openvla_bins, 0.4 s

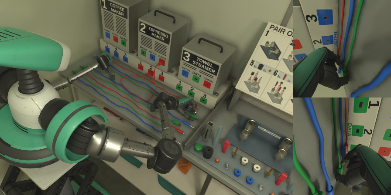R 230 91 1295, 67 70 24, 42 -63 65, 12, tips 15 27 125, 15 66 126, 6 43 74, -10 40 66, -22 39 60. L -279 -209 1567, -63 10 77, -61 54 -57, 12, tips 14 -28 125, 15 -66 125, 6 -43 74, -10 -40 66, -22 -40 59. Base. Camera 983, 4 -71 -71

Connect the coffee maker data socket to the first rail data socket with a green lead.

128 128 128 128 128 128 0 128 134 128 129 123 129 128 128 128 128 128 128 128 128 128 128 128 128 128 128 128 4 127 122 128 128 132 128 128 128 128 128 128 128 128 128 128 128 128 128
